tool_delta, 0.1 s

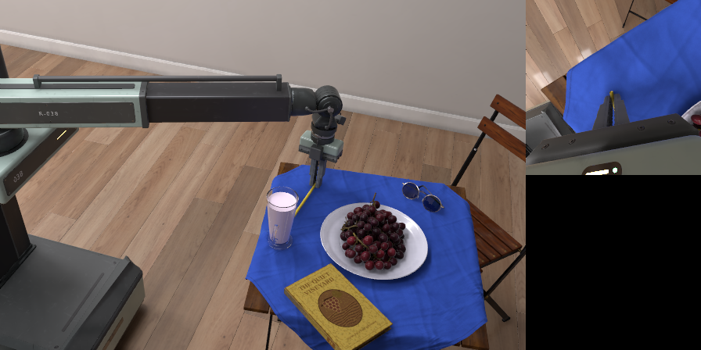R 190 1028 1243, -3 100 -6, 89 0 -45, 7. Camera 1743, 2 63 78, 100 -4 0

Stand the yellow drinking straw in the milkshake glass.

R500500499494499502501
